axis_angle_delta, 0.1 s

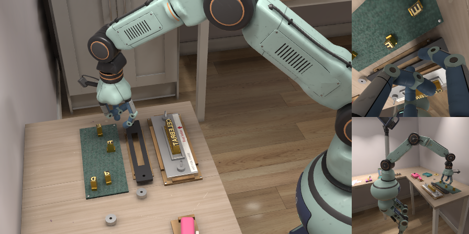R 552 -167 83, -2 1 -100, -72 -70 0, 33, tips 0 29 102, 20 11 146, -20 11 146. Base. Camera 320 775 922, 6 -76 -65, -100 -7 0

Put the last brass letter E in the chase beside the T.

position: 5.3 -1.8 -0.1; rotation: 0.00 -0.03 -1.00 18.0; gripper: 3.4; thumb: 0.0 0.0 0.1; index: 0.0 0.0 0.0; middle: 0.0 0.0 0.0
base: 0.0 0.0 0.0
